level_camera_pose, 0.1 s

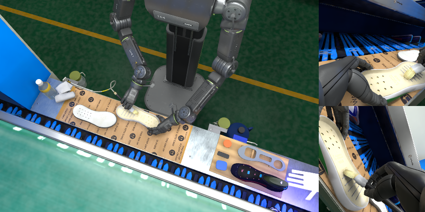R -191 1189 461, -44 88 -19, -21 -30 -93, 10, tips 13 29 105, 17 52 105, 4 50 105, -10 46 101, -23 47 92. L -58 1226 376, -66 65 39, 51 1 86, 70, tips 13 2 105, 18 -79 106, 4 -81 106, -10 -80 102, -23 -79 90. Base. Camera 1252, -2 93 36, 100 2 0
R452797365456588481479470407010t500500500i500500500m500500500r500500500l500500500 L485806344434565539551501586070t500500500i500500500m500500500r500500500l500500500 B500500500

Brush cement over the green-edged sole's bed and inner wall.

R449793365454587482480471407000t496520492i500487495m499497498r501496498 L485807344434564539551500586055t500485501i500509501m500504500r501503500l496500500
